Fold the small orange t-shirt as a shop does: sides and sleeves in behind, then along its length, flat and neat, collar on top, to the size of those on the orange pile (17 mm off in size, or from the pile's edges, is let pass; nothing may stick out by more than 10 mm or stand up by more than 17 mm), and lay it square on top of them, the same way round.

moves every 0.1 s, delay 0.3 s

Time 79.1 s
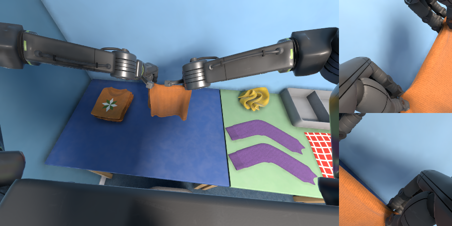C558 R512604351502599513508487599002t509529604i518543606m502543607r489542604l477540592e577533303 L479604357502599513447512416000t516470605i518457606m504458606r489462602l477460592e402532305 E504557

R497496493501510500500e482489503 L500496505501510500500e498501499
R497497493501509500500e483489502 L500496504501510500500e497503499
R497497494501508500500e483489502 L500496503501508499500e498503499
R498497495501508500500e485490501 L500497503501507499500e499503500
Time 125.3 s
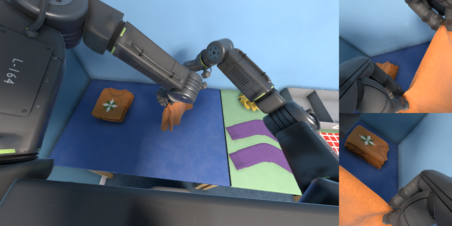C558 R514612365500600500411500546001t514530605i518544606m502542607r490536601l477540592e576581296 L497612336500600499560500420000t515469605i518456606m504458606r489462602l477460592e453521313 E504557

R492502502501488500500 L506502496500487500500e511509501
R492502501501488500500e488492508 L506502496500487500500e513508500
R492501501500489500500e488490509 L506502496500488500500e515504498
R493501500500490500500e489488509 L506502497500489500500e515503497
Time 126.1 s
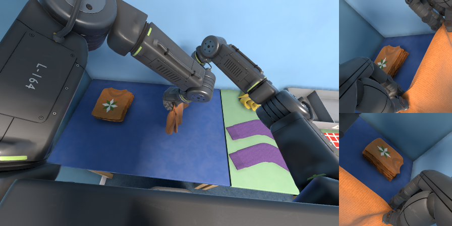C558 R510614367499600500402499522001t515530605i518544606m502542607r490536601l477540592e570576301 L501614334500600499580500440000t515469605i518456606m504458606r489462602l477460592e462523312 E504557

R495501499500493500500 L504501498500492500500e510501497
R495501499500494500500 L503501498500493499500e508502498
hold
hold
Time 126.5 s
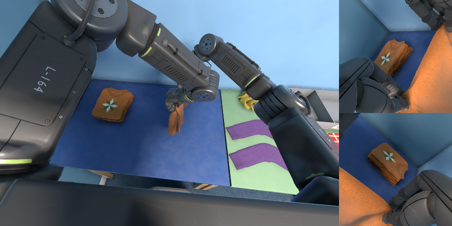C558 R508615367499600500401499512000t515530605i518544606m502542607r490536601l477540592e568574303 L503614334500600500585500448000t515469605i518456606m504458606r489462602l477460592e466523311 E504557

L500499499500499500500
L499499499
hold
hold
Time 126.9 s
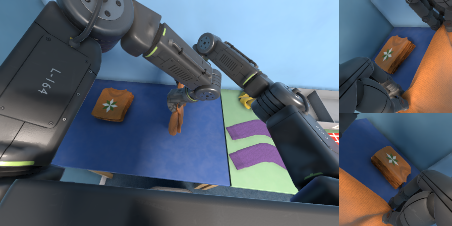C558 R507615368499600500400499508000t515530605i518544606m502542607r490536601l477540592e566573303 L504615334500600500588499452000t515469605i518456606m504458606r489462602l477460592e467523311 E504557

hold
hold
R498499499 L498500499
L497500499
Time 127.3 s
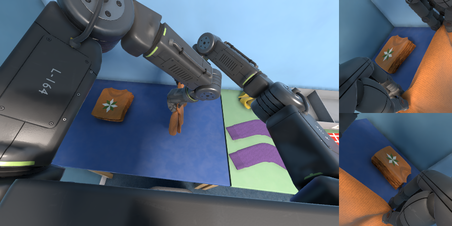C558 R507615368499600500400499508000t515530605i518544606m502542607r490536601l477540592e566573303 L504614334500600500588500452000t515469605i518456606m504458606r489462602l477460592e467523311 E504557

hold
hold
hold
R499500499
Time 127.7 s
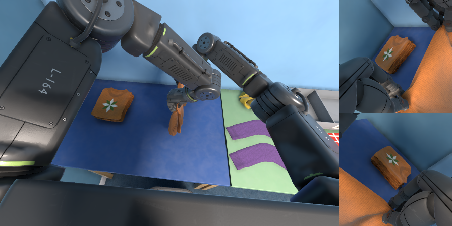C558 R507615368499600500400499508000t515530605i518544606m502542607r490536601l477540592e566573303 L503615334500600500588500452000t515469605i518456606m504458606r489462602l477460592e467523311 E504557

hold
hold
hold
hold
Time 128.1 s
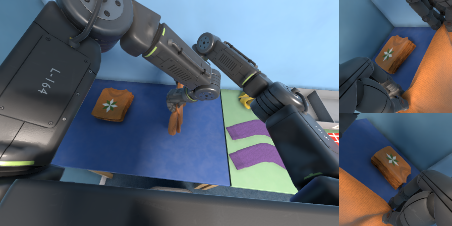C558 R507615368499600500400499508000t515530605i518544606m502542607r490536601l477540592e566573303 L503615334500600500588500452000t515469605i518456606m504458606r489462602l477460592e467523311 E504557

hold
R499498498
hold
Re498501502 L499498499e500502499
Re498504502 Le500502498
Re499507503 Le499503496
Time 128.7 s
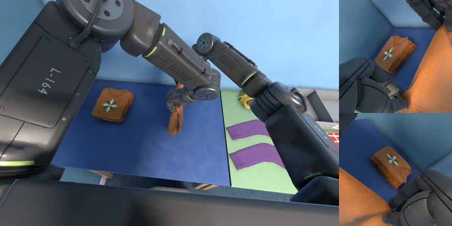C558 R507615368499600500400499508000t515530605i518544606m502542607r490536601l477540592e566573303 L503615334500600500588500452000t515469605i518456606m504458606r489462602l477460592e467523311 E504557

R500498499e499509503 Le499504495
Re500511504 Le499505493
Re500512504 Le499505492
Re500513504 Le499506491
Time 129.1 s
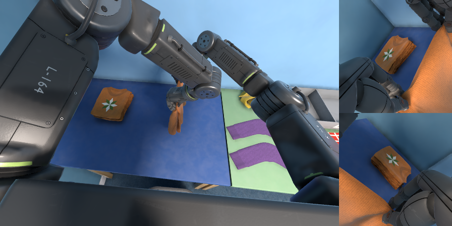C558 R507612368499600500400499508000t515530605i518544606m502542607r490536601l477540592e566572304 L503611334500600500588500452000t515469605i518456606m504458606r489462602l477460592e467520310 E504557

Re499514504 Le499506490
Re499514504 Le499507489
Re498514504 Le499508488
Re498514504 Le499508487
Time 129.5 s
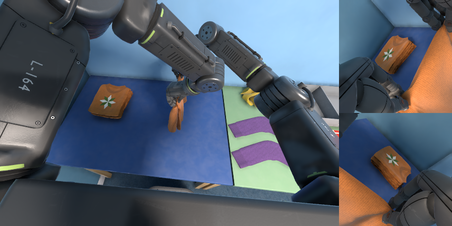C558 R507604368499600500400499508000t515530605i518544606m502542607r490536601l477540592e567568305 L503604334500600500588500452000t515469605i518456606m504458606r489462602l477460592e466514307 E504557

Re497514504 Le500509487
Re497514504 Le500509487
R499499498e497513504 Le500510487
R499500498e497512503 L500500498e500510489
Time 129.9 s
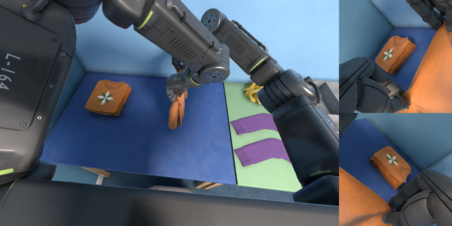C558 R507595368499600500400499508000t515530605i518544606m502542607r490536601l477540592e567564306 L503595334500600500588500452000t515469605i518456606m504458606r489462602l477460592e466507303 E504557

Re497509503 Le500509491
hold
Re497503502 L499500499e501505496
Le501504498
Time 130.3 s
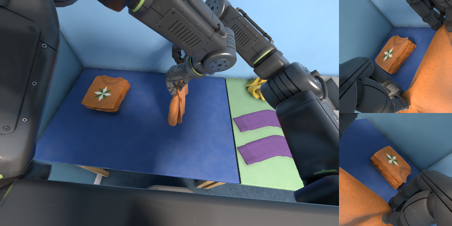C558 R507588368499600500400499508000t515530605i518544606m502542607r490536601l477540592e567560307 L503587334500600500588500452000t515469605i518456606m504458606r489462602l477460592e466501299 E504557

hold
hold
hold
hold
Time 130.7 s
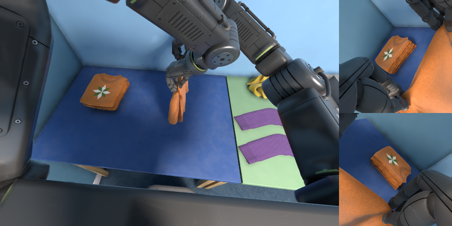C558 R507585368499600500400499508000t515530605i518544606m502542607r490536601l477540592e567559307 L503585334500600500588500452000t515469605i518456606m504458606r489462602l477460592e466500298 E504557

hold
R496500498 L496500498
R493500497e497495502 L492500497
R489500497e495492503 L489500497
R487499496e495492502 L487499496e488500504
R485499496e493493502 L485499496e486500505
R485500496e492494502 L484499496e484501505
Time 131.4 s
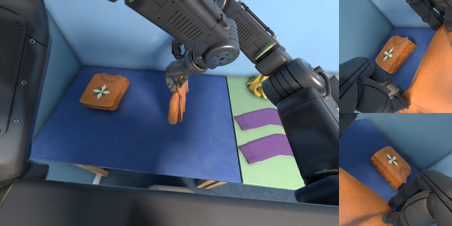C558 R506585368499600500400499508000t515530605i518544606m502542607r490536601l477540592e567558307 L502585334500600500588500452000t515469605i518456606m504458606r489462602l477460592e464499297 E504557

R483500496e491493503 L483500496e484500504
R483499496e491493503 L483500496e485499503
R482499496e490493503 L482500496e487496500
R481499495e489493503 L481500496e489494497
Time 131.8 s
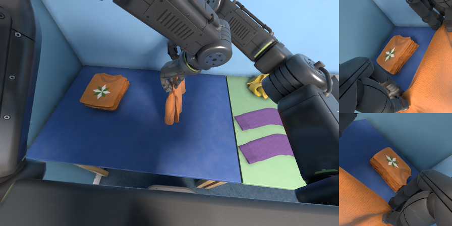C558 R502585367499600500400499508000t515530605i518544606m502542607r490536601l477540592e566555308 L498585333500600500588500452000t515469605i518456606m504458606r489462602l477460592e460499299 E504557

R480500495e488491503 L480499496e490493496
R480499496e487489503 L479499496e492491493
R479500496e486488503 L479499496e491491494
R479500496e486489503 L478500496
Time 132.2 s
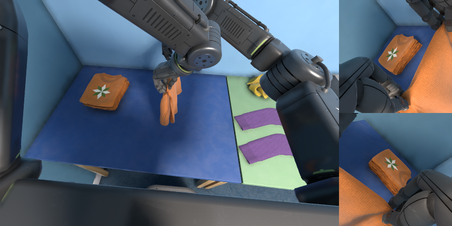C558 R496585366499600500400499508000t515530605i518544606m502542607r490536601l477540592e563553308 L492585332500600500588500452000t515469605i518456606m504458606r489462602l477460592e456497298 E504557

R478500496e482494504 L478500496
R478500497 L477500497
R477499497 L477500497
R477499497 L476500497
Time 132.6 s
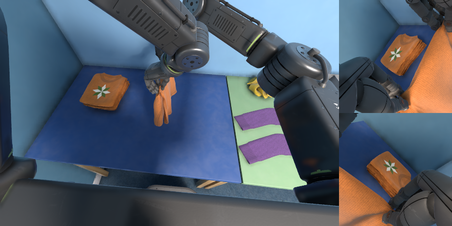C558 R490585365499600500400499508000t515530605i518544606m502542607r490536601l477540592e560550309 L486585332500600500588500452000t515469605i518456606m504458606r489462602l477460592e452494296 E504557

R476500497 L476500497
R476500497 L476500498
R476500498 L476500498
R475500498 L475500498
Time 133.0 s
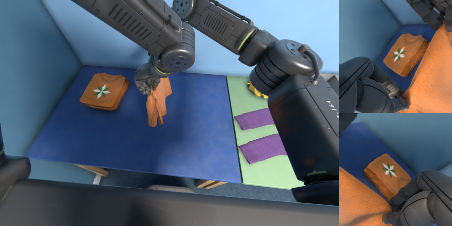C558 R483585365499600500400499508000t515530605i518544606m502542607r490536601l477540592e554549310 L479585331500600500588499452000t515469605i518456606m504458606r489462602l477460592e447492295 E504557

R474501498e471494499 L474501498e486499498
R472502498e470492499 L472502499
R470502498 L471503499
R470503499501500500500 L470503499
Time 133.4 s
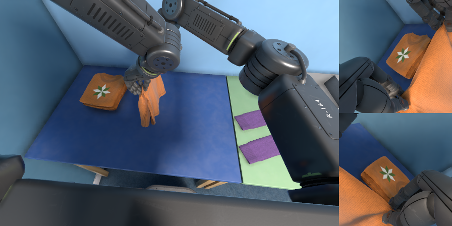C558 R476586365499600500400499508000t515530605i518544606m502542607r490536601l477540592e547549310 L472585331500600500588499452000t515469605i518456606m504458606r489462602l477460592e441491294 E504557

R472504499 L471504499
R474505499 L474505500e479505498
R479506499 L478506500e480508500
R484507499 L484507499e482511503
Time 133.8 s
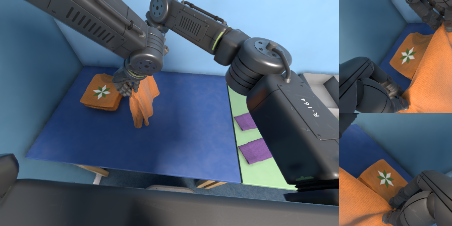C558 R467588365499600500400499508000t515530605i518544606m502542607r490536601l477540592e537548309 L463587331500600500588499452000t515469605i518456606m504458606r489462602l477460592e435491293 E504557

R490509499 L490509499e487511507
R495512498 L495512499e493512510
R499516498 L498516499e498513513
R501518498 L500518499e500515514
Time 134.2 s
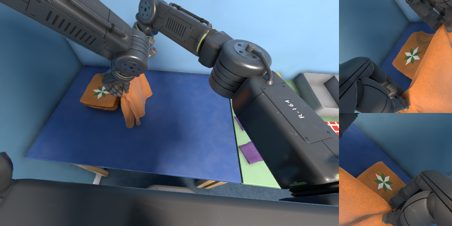C558 R460589365500600500400500508000t515530605i518544606m502542607r490536601l477540592e529549308 L456588331500600500588499452000t515469605i518456606m504458606r489462602l477460592e430492293 E504557

R502516498 L502516498
R504511498 L504512498
R507507497 L507507498
R511504497 L511504497
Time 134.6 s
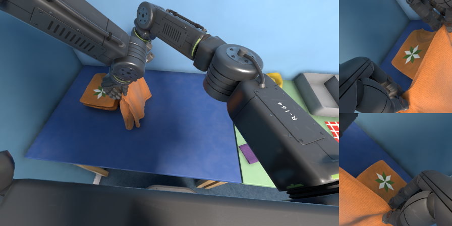C558 R459594365500600500400499508000t515530605i518544606m502542607r490536601l477540592e528551307 L455593331500600499588500452000t515469605i518456606m504458606r489462602l477460592e429496297 E504557

R515502496 L515503497
R518502497 L517502497
R520501497e522501505 L519502497
R520501496e522500505 L520501497
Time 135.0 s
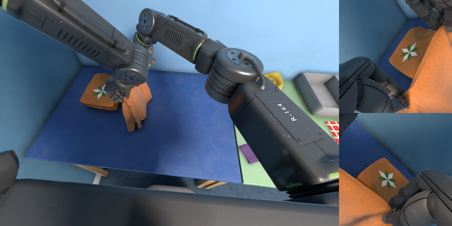C558 R461596365499600501400499508000t515530605i518544606m502542607r490536601l477540592e532553308 L457596331500600500588500452000t515469605i518456606m504458606r489462602l477460592e431497299 E504557

R520500496e522499504 L519500496
R519499495 L518500496
R514499496 L513499497
hold
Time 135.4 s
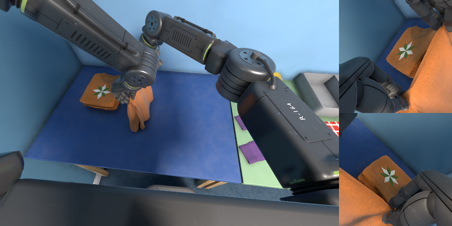C558 R466597365499600501400499508000t515530605i518544606m502542607r490536601l477540592e540553309 L462597331500600500588500452000t515469605i518456606m504458606r489462602l477460592e436498300 E504557

hold
hold
hold
hold
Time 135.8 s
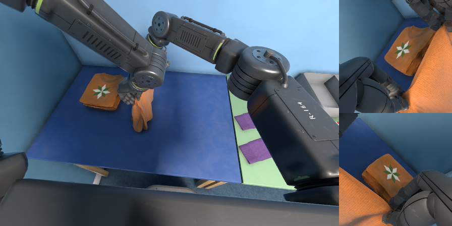C558 R470597364499600501400499508000t515530605i518544606m502542607r490536601l477540592e544553310 L466597330500600500588500452000t515469605i518456606m504458606r489462602l477460592e438499301 E504557

hold
R502499499 L502499499
hold
hold
hold
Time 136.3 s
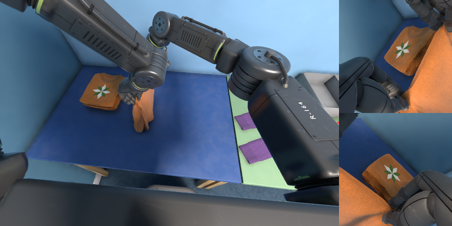C558 R470597364499600501400499508000t515530605i518544606m502542607r490536601l477540592e544553310 L466597330500600500588500452000t515469605i518456606m504458606r489462602l477460592e438499301 E504557

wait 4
R504502498 L504503499
R507506498 L507506498
R510510498 L510510498
R512512497 L512512498
R514514497 L514515498
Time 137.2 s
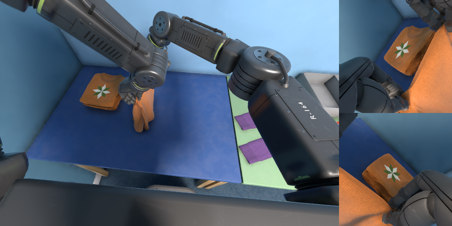C558 R471597364499600501400499508000t515530605i518544606m502542607r490536601l477540592e545553310 L467597330500600500588500452000t515469605i518456606m504458606r489462602l477460592e439499301 E504557

R515516497 L515516497
R516518497 L516518497
R517519497 L517519497
R518520497 L517520497
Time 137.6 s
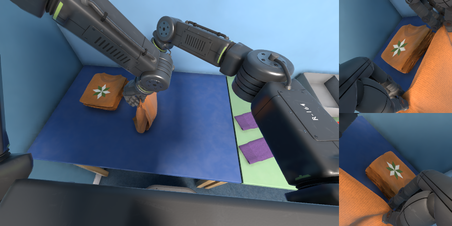C558 R474601363499600501400499508000t515530605i518544606m502542607r490536601l477540592e549556310 L470601330500600500588500452000t515469605i518456606m504458606r489462602l477460592e444502304 E504557

R519521497 L518521496
R519522496 L518522496
R519523496 L519523496
R519523496 L519523497
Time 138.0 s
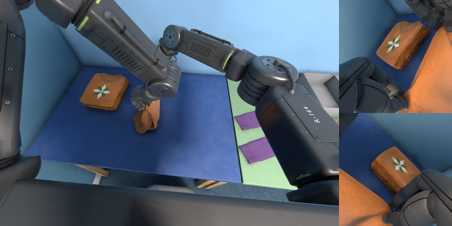C558 R479607363499600501400499508000t515530605i518544606m502542607r490536601l477540592e554559309 L475607329500600499588500452000t515469605i518456606m504458606r489462602l477460592e449507307 E504557

R519524497e511510496 L519523497e513529512
R519524497 L519524497e507534515
R519524497 L518524497e503539516
R518524497 L518525497e502541515
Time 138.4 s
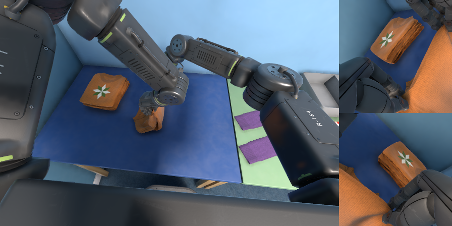C558 R485614362499600501400499508000t515530605i518544606m502542607r490536601l477540592e558564308 L481614328500600499588500452000t515469605i518456606m504458606r489462602l477460592e456514310 E504557

R518524496 L518524497e502541513
R518523496 L518524497e505538510
R518523496 L517523497e511532506
R517522497 L517522496e515527503
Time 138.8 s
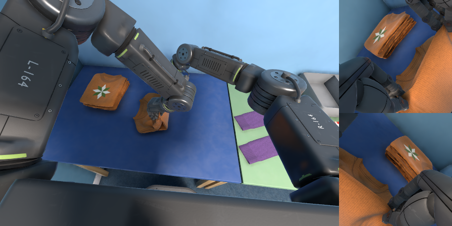C558 R490622362499600501400499508000t515530605i518544606m502542607r490536601l477540592e562567306 L487622328500600499588500452000t515469605i518456606m504458606r489462602l477460592e457525314 E504557

R516521497 L516521497e516523501
R515520497 L515520497e516521500
R515519498 L514520497e513521500
R513518497 L513518497
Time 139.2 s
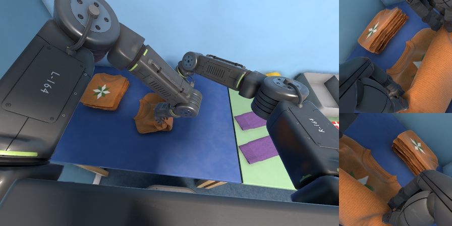C558 R496629361499600501400499508000t515530605i518544606m502542607r490536601l477540592e565571305 L492629327500600499588500452000t515469605i518456606m504458606r489462602l477460592e460534316 E504557

R512516498 L512516497
R511514498 L511515498
R510513498 L509513498
L506509498
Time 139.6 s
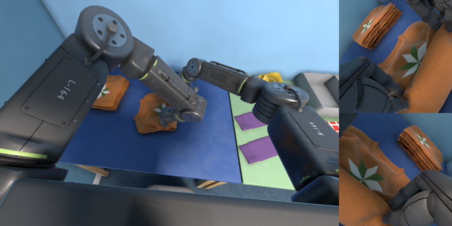C558 R500635360499600500400499508000t515530605i518544606m502542607r490536601l477540592e567574303 L496635327500600499588500452000t515469605i518456606m504458606r489462602l477460592e464540316 E504557

hold
hold
hold
R500500499
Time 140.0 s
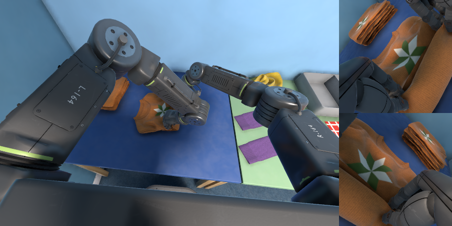C558 R503639360499600501400499508000t515530605i518544606m502542607r490536601l477540592e568575302 L499639326500600500588500452000t515469605i518456606m504458606r489462602l477460592e467544315 E504557

hold
hold
hold
L499500499
R498500499
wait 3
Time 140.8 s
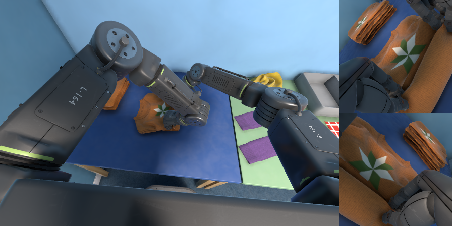C558 R503640360499600501400499508000t515530605i518544606m502542607r490536601l477540592e568576302 L499639326500600500588500452000t515469605i518456606m504458606r489462602l477460592e467544315 E504557

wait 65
Lt504461477
Rt503534481i497479489m502489493r500502500l499503501 Lt503466481i497521489m500508494r499497501l499498501
Rt500515493i499495497m501503498r499510501l498509501 L499499499t500486494i499504498m499494499r499487502l497489502
Rt498493499i500514500m501513499r498523502l498521501 Lt498510500i500485500m499478501r500476501l499476501
Rt498484500i499516500m501515499r499526502l500519500 Lt498520500i499481499m500477500l501474499
Rt498482501i499518499m501515499r500517500l502514499 Lt498523500i499481498m501483499r501488499l503483498
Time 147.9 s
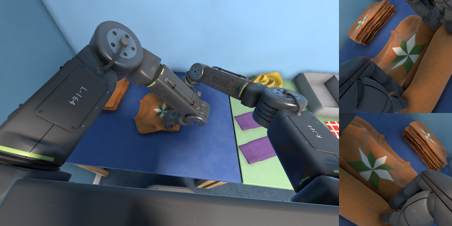C558 R503640360499600501400499508001t515530605i518545606m502543606r490537601l476541592e567576302 L499639326500600500588500452000t515469605i518456606m503458606r489460603l476458593e467544315 E504557

Rt499488501i499510499 Lt499513500m501493499r501492499
Rt499497500i500503499l501504499 Lt500504500i500496500r500495499l501499499
R499498498 Lt500499500
Rt500501500
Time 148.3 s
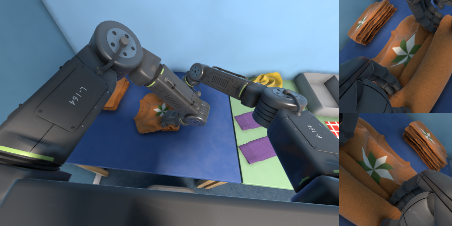C558 R503640360499600501400499508032t513517604i517562606m503560605r489562602l476562592e567576302 L499639326500600500588500452039t512487604i517436605m503435605r489438603l477433592e467544315 E504557

Ri500499500 Lm500501500
R500499499
R500498499 L499498500
R500497499
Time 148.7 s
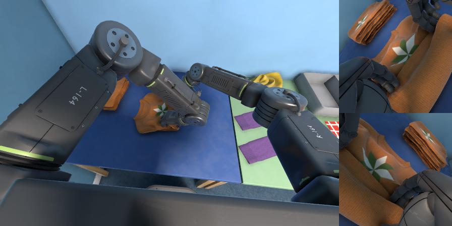C558 R503640360499600501400499508035t512516604i518563605m504563605r489563602l477565592e567576302 L499639326500600500588500452040t512487604i518434605m504434605r489434602l477432592e467544315 E504557

R500496499 L499496499
R499495499 L499496499
R499494499 L500495499
R499492498 L498491499
R499488498 L497486498500501500500
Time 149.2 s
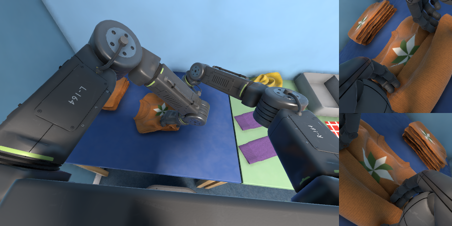C558 R503639360499600501400499508035t512516605i518562605m504563605r489563602l477565592e568575302 L499638326500600500588500452040t512487604i518434605m504435605r489434602l477432592e466543315 E504557

R499484498 L494480497500503500500e493481500
R499480499500501500500 L492476496500504500500e492475499
R498479498500502500500 L490475496500506500500e490475499
R498480498500504500500 L488475496500507500500e485478500
